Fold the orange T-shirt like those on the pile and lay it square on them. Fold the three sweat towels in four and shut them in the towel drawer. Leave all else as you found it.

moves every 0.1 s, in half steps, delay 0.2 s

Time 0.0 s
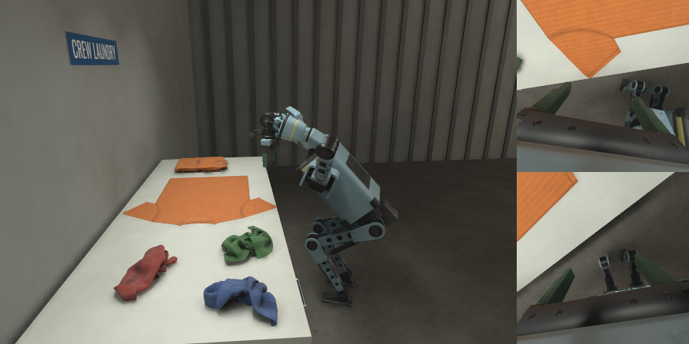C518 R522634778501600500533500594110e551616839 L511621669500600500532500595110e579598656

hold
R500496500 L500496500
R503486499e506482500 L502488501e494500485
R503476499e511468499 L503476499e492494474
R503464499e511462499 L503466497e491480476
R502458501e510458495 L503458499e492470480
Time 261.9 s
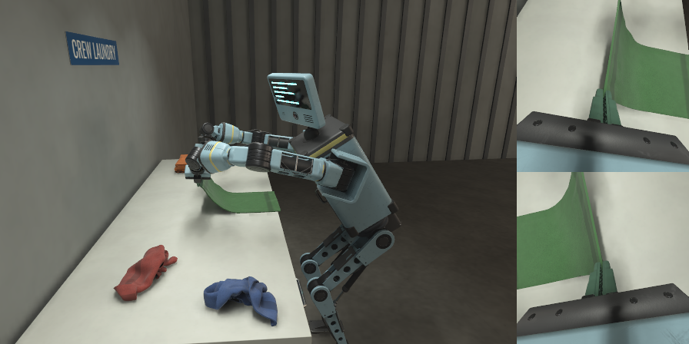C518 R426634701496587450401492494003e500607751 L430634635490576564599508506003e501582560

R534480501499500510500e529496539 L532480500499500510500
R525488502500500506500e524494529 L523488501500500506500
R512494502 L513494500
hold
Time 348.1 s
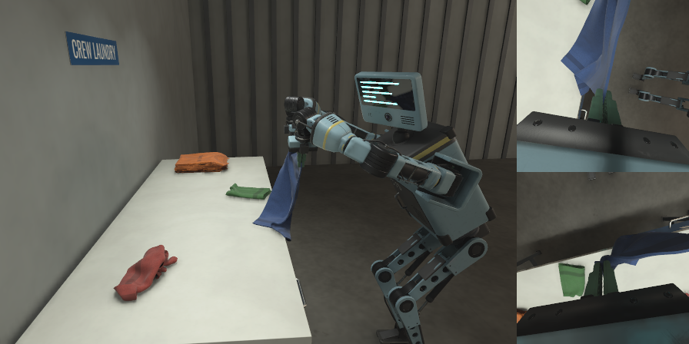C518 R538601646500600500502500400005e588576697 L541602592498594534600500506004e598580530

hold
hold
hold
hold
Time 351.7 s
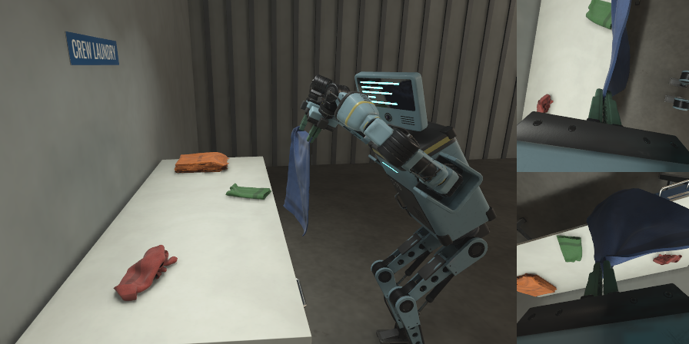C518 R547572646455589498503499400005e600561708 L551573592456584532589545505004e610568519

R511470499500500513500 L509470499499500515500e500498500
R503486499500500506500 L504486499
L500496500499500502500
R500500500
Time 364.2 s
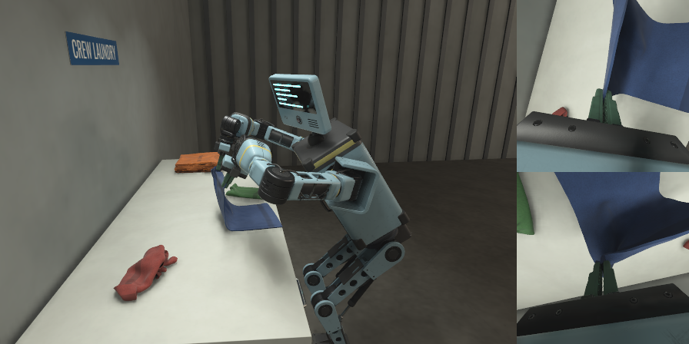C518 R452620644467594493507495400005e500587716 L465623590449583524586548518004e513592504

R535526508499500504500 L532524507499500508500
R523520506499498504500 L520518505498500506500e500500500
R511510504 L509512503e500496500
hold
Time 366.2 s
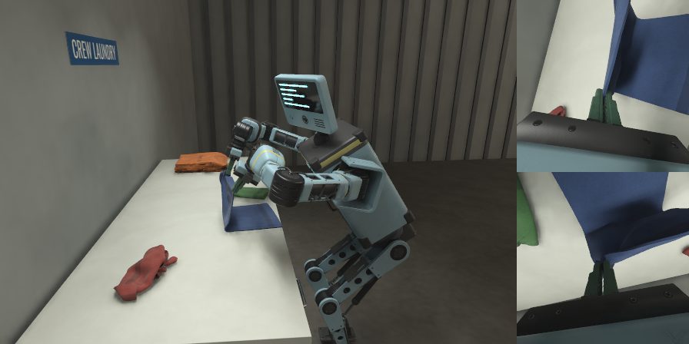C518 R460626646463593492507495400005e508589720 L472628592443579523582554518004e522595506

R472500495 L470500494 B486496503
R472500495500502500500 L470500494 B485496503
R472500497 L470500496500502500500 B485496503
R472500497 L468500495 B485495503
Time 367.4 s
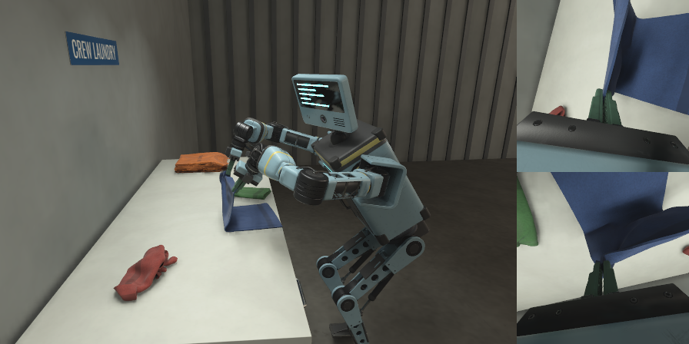C518 R460626646463593492507494400005e519591714 L472628592443579523582555518004e542597514

R473500497 L472500497500502500500 B486496503
R474500495 L472500495 B487496503
R477500494 L472500495 B488496503
R478500497e497494484 L476500496 B488497503
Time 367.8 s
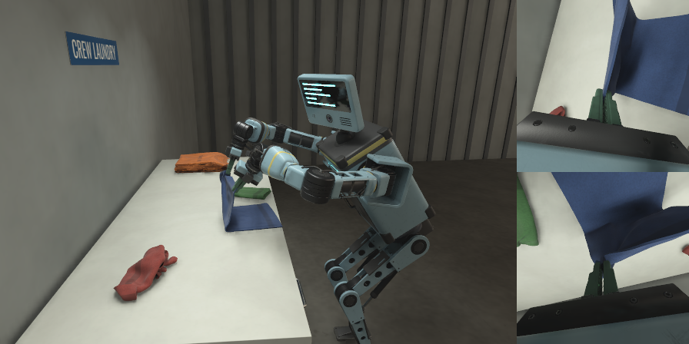C518 R460626646464593492507494400005e523591711 L472628592443579523582554518004e548598518

R480500497499502502500 L480500497 B489497502
R482498496 L480500495 B490497502
R484502499 L482502498500502500500 B492497502
R484502499 L484502499 B493498502
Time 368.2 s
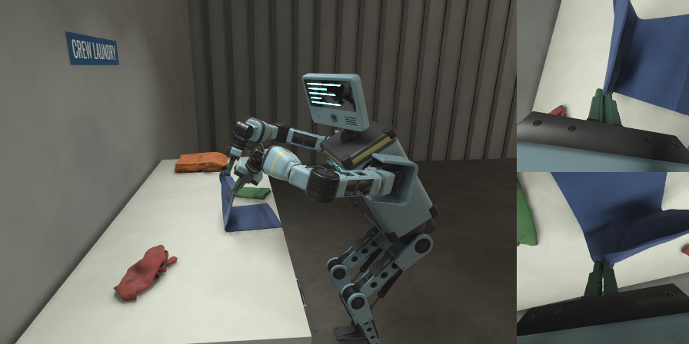C518 R460626646463593492507494400005e527591709 L472628592443579523582555518004e552598521

R486500497 L486500497 B493498501
R491498497 L491498497 B494499501
R494498498 L492498497 B496499501
R494500498 B498499501
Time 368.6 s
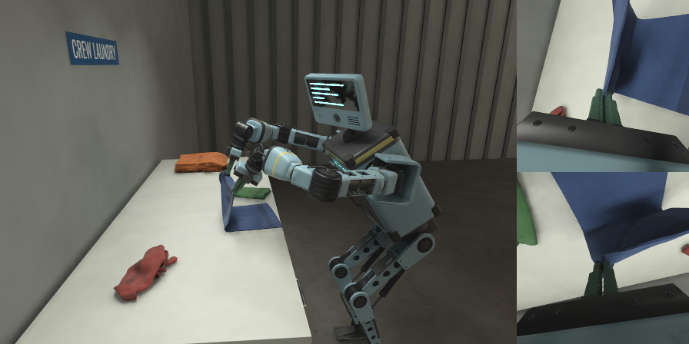C518 R460626646463593492508494400005e529591708 L472628592443579523582554518004e554599523

L496502499
hold
hold
L500500500
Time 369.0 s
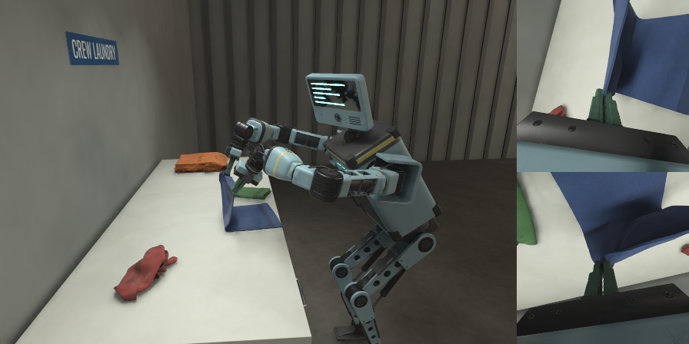C518 R460626645463593492508494400005e529591707 L472628592443579523582554518004e555599523

hold
hold
hold
hold
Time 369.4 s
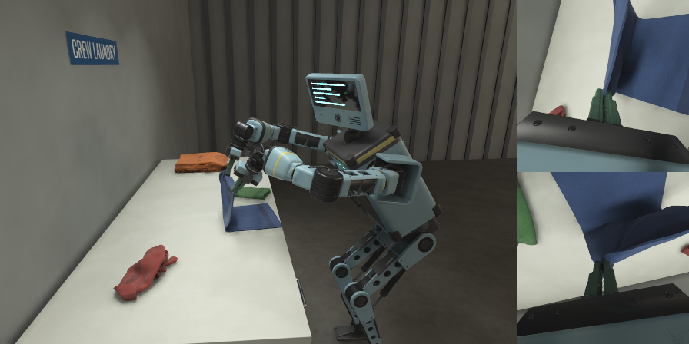C518 R460626645463593492508494400005e529591707 L472628592443579523582554518004e555599523

hold
hold
hold
hold
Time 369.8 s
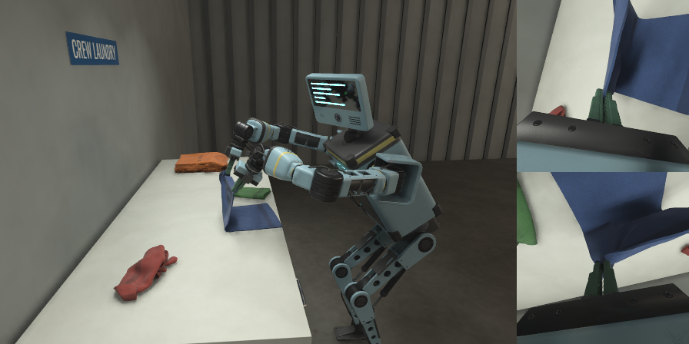C518 R460626645463593492508494400005e529591707 L472629592443579523582554518004e555599523

R509508503 L508508501499500502500
R521518505 L518516502499500504500
R531526508 L528524505500500506500
R537532510 L534530505499500508500
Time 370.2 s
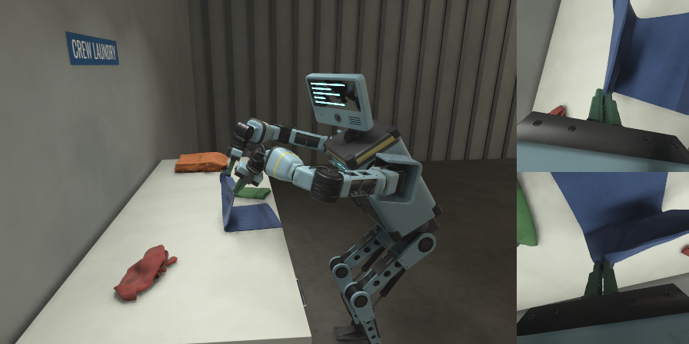C518 R462628646463593492508494400005e529592710 L474630592442578522581556518004e555600522

R540536512 L536534506497500508500
R540536512501500498500 L536532506497500508500
R539536511 L537534508497500508500
R539536509 L536534506497500508500
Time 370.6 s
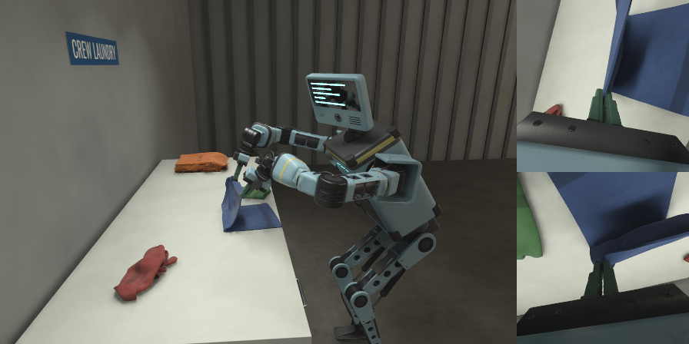C518 R470635648463593492508494400005e530595718 L482637594437574521577561517004e558604518

R539538509e507512528 L536532506499502510500
R539536509499500497500e508508526 L538534507499500510500
R539536509 L537536508497500508500e508516490
R539538509501500498500 L535536508497500508500e504516495
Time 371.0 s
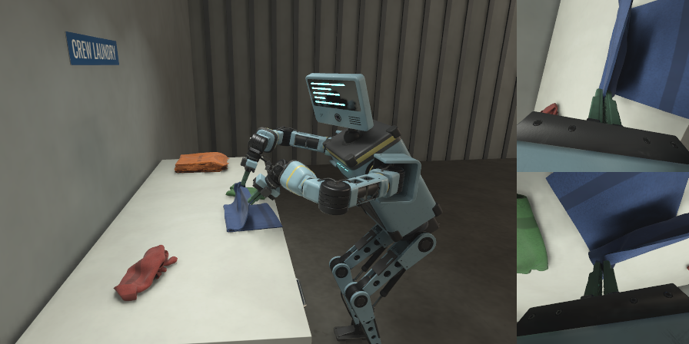C518 R479643650463593492508494400005e532598724 L490645595432570521573567516004e561608514

R539538509501500498500 L535536508497500509500
R539538509 L538536507497500509500
R537534508501500498500 L537532508499500510500
R539538509 L537534508499500508500
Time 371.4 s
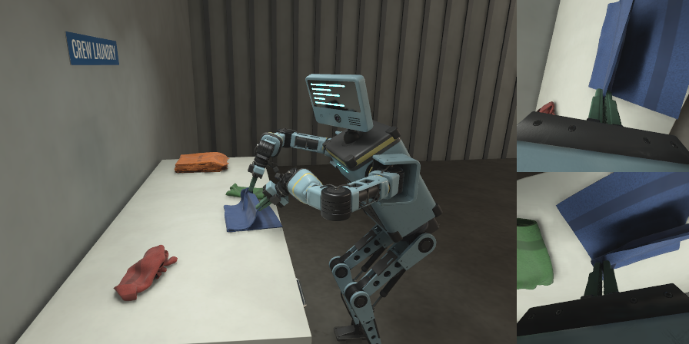C518 R488651652464593492507494400005e533602729 L498653597427566519568572514004e562613513

R539538509501500498500 L537536508497500508500
R539536509 L537536508497500508500
R539536509501500498500 L537534508499500510500
R540538507e506510513 L538534507497500509500e502528505
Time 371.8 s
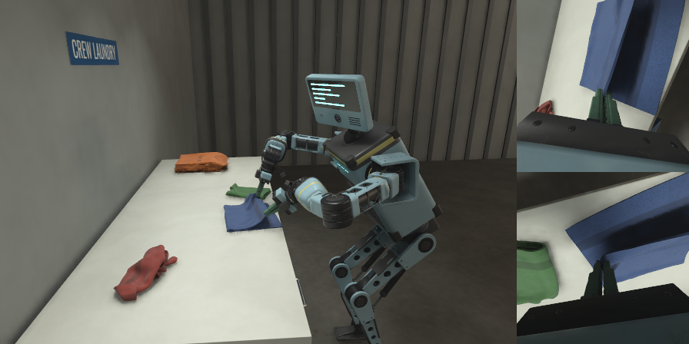C518 R496660654465593493507495400005e535606732 L506660599423561518563576513004e562620513

R537538508501500498500 L537534508497500508500e501530509
R537536508 L535532508499500508500e501532509
R532530507 L530526506500500506500
R520518505 L520514505499500504500
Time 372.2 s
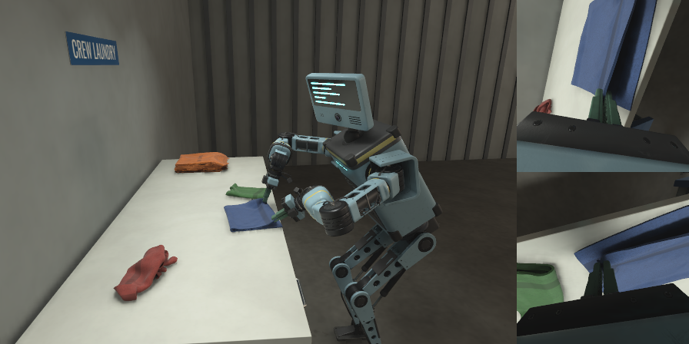C518 R505668656466594493507495400005e536609735 L514668600419556518558581512004e563627514

R509510503501500498500 L510508501
L504504499499500502500
hold
hold
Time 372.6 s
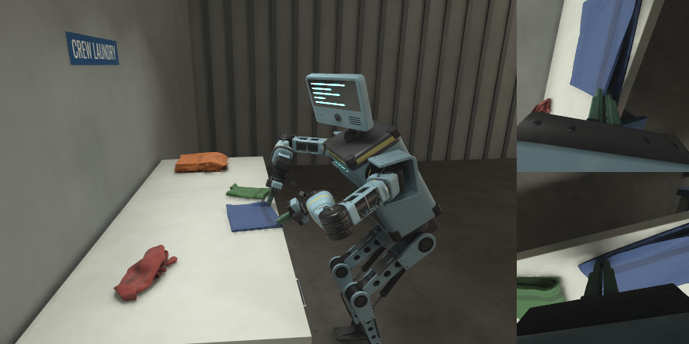C518 R507671656467594493507495400005e537610736 L517670601418554518556582512004e563630515

R500504500
R500508500500500500510 L498500499500500500505
R499506502500500500505
R499502504500500500509 L500498500500500500507
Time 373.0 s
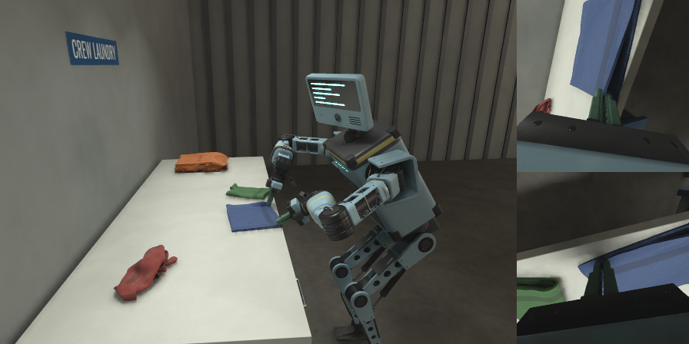C518 R507672656467594493507495400011e537611736 L517670601418554518556582512007e563630515

R500500506
R499500508500500500517 L500498500
R499500508
R499500508500500500509
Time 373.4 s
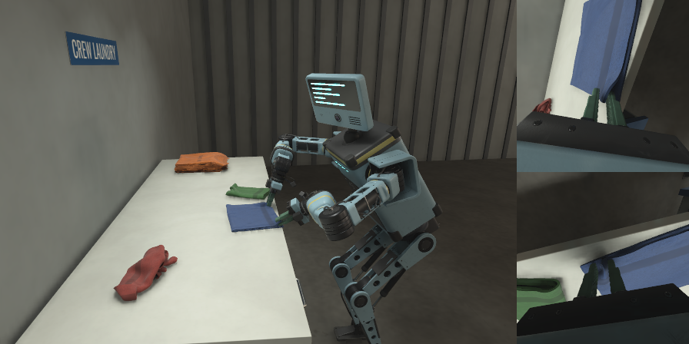C518 R507672658467594493507495400028e537611737 L517670601418554518556582512014e563630515

R499502508
R499502508500500500509
R499500508 L506500494
R499500508 L513498487
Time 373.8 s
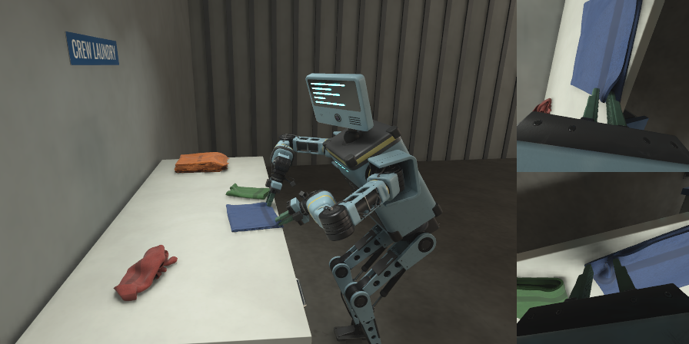C518 R507672660467594493507495400046e538611739 L517669601418554518556582512014e563630515

R501498504 L518498479499500496500
R501494503 L522498474501500492500
R500486500 L522496467500498487500
R500476500 L522494461500500481504
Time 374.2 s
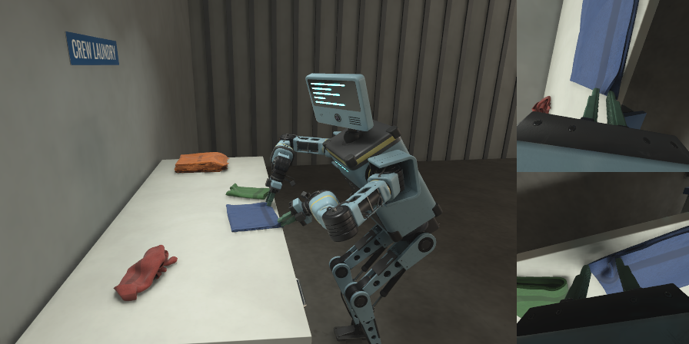C518 R507671661467594493507495400046e539611740 L521669597419556518558580512014e567628510

R500464500 L514480460502500475500e533446460
R500456500 L507464460501500471506
R499450502 L499448466502500469500
R499450502 L492442474501500471500
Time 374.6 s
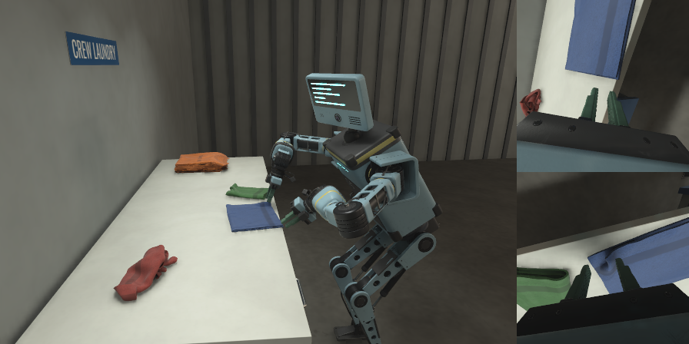C518 R507664661467594493507495400046e539607740 L524665588430569518572569513024e574618502

R498468499 L494460485500500481500
L498486495
R500500500
hold
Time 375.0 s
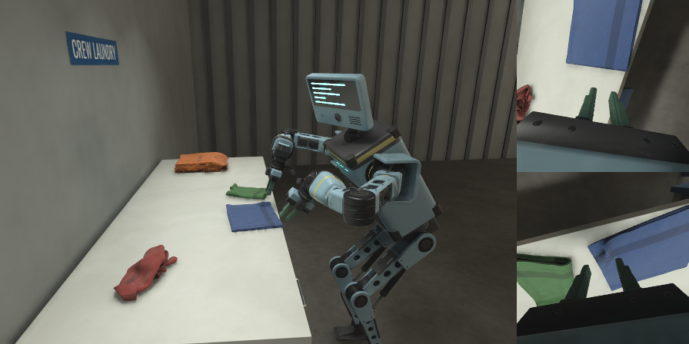C518 R507657661467594493507495400046e540604740 L523656584441579519581558513024e576610500

R501502498
R503510492501498498500
R505520487502498494497e491500489
R506530483503496491500
R506538481504494489500
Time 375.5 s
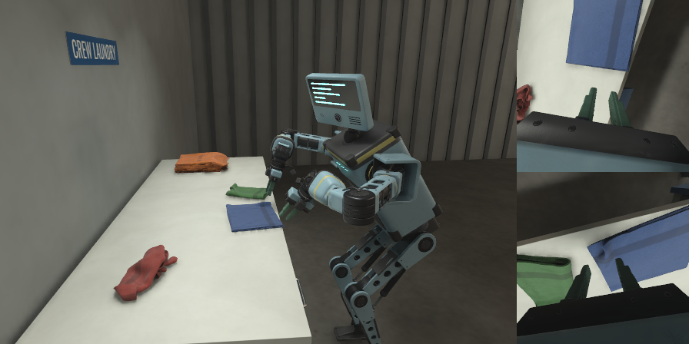C518 R508658660468594493508495400046e539605739 L523656584441578518581558513024e576609500

R508546484504494489500
R504546489503496492497
R502536494
R501524498
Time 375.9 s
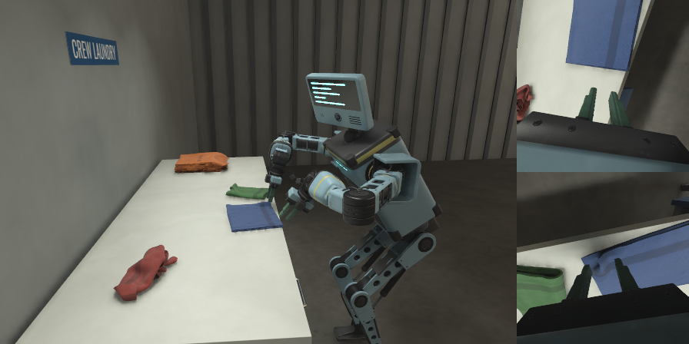C518 R509667656476597495511497401040e536609734 L523656584441579518581558513024e576609500

R500512500
hold
hold
R500500500500500500490
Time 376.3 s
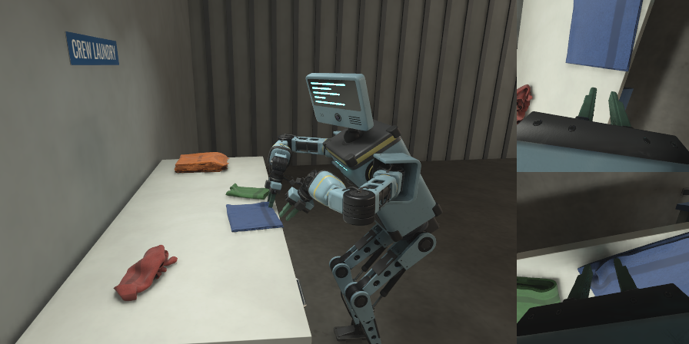C518 R509672656476597495512498401040e536610734 L523656584441578518581558513024e576609500

hold
hold
hold
R500500500500500500490
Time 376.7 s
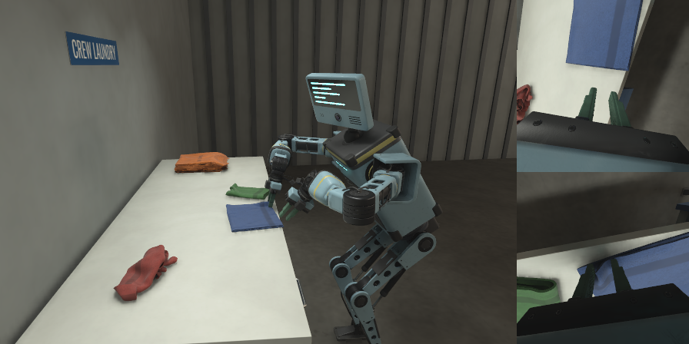C518 R509672656476597495512498401030e536610734 L523656584441578518581558513024e576609500

hold
hold
hold
R500500500500500500490
hold
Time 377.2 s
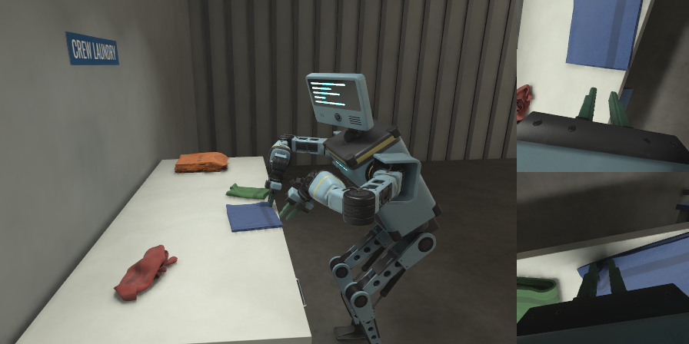C518 R509672656476597495512498401020e536610734 L523656584441578518581558513024e576609500

hold
hold
R500500500500500500495
R500500500500500500495
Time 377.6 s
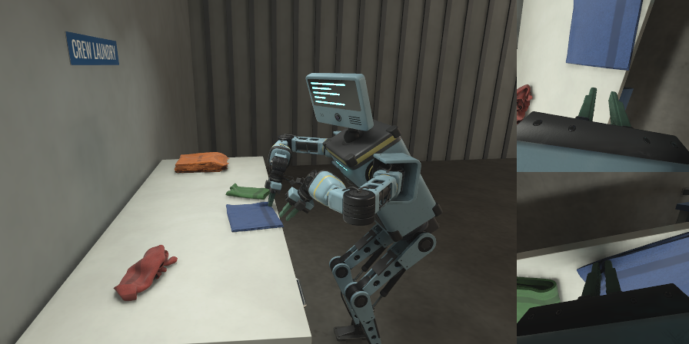C518 R509672656476597495512498401010e536610734 L523656584441578518581558513024e576609500

hold
hold
hold
R500500500500500500490
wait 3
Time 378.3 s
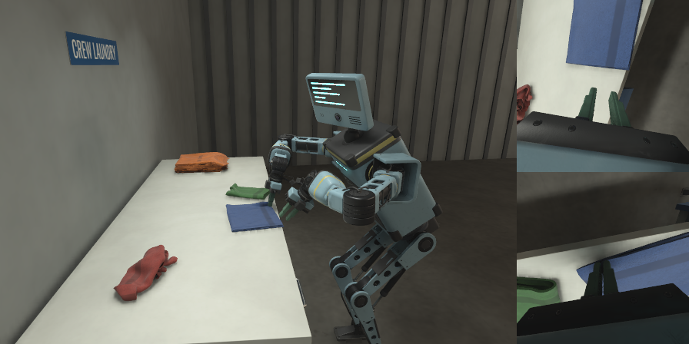C518 R509672655476597495512498401005e536610734 L523656584441578518581558513024e576609500

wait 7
R498490499510500501500
R498480499520500505500
R497474497525500506500
R497472497526500505500
R497472497526500505500
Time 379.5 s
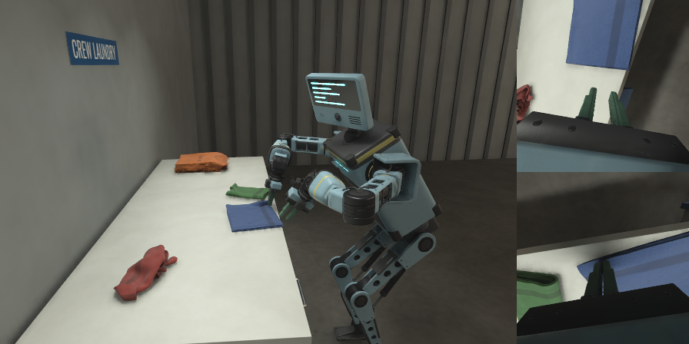C518 R509669655474597504512507401005e533607728 L523656584441578518581558513024e576609500

R496478499522500503520e487468458
R497486508514500503500e496476482
R497492516506500502533e502494505
R497494520
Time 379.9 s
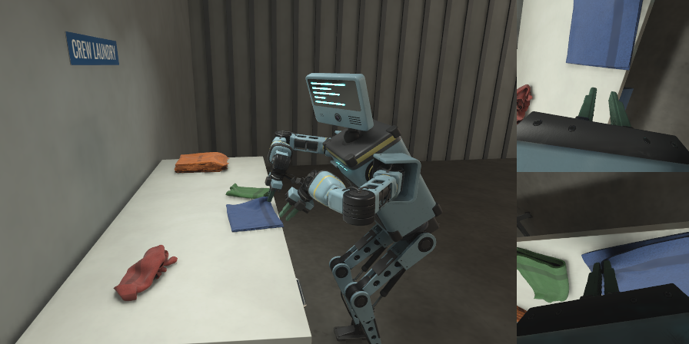C518 R508663655472594520511524404020e530601720 L523656584441579518581558513024e576610500

R497496520500500500512
R497496514
R501496504
R503490497
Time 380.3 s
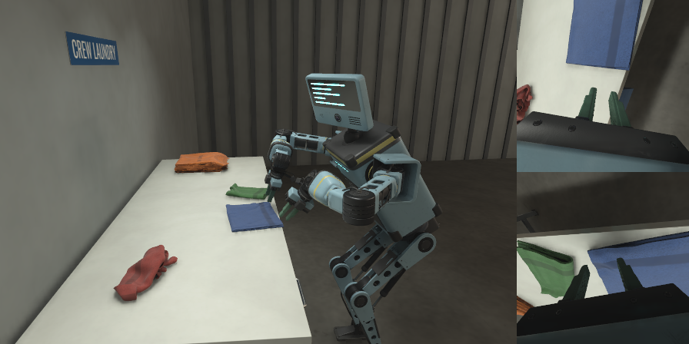C518 R507662659471593521511525404051e531601723 L523656584441578518581558513024e576610500

R507480492498500499500
R509466486486500497500
R508458484476500496500
R504472489482500496500
